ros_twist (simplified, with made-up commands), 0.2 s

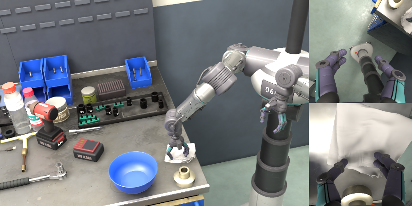R 327 -271 15, -5 5 -100, -77 64 7, 42, tips 0 -27 96, 8 27 97, -8 26 97. L 259 30 232, 23 -13 -97, -35 -94 5, 45, tips 0 29 96, 8 -27 97, -8 -28 97. Camera 1176 256 985, -66 -48 -58, -55 83 -7

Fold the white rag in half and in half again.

right_twist: {linear: {x: 0.004, y: -0.004, z: -0.003}, angular: {x: 0.01, y: 0.04, z: 0.00}}
right_gripper: {position: 0.040}
right_thumb: {thumb_x: 0.000, thumb_y: 0.016, thumb_z: -0.002}
right_index: {index_x: 0.000, index_y: -0.007, index_z: 0.000}
right_middle: {middle_x: 0.000, middle_y: -0.006, middle_z: 0.000}
left_twist: {linear: {x: 0.000, y: 0.000, z: 0.000}, angular: {x: 0.00, y: 0.00, z: 0.00}}
left_gripper: {position: 0.045}
left_thumb: {thumb_x: 0.000, thumb_y: 0.000, thumb_z: 0.000}
left_index: {index_x: 0.000, index_y: 0.000, index_z: 0.000}
left_middle: {middle_x: 0.000, middle_y: 0.000, middle_z: 0.000}
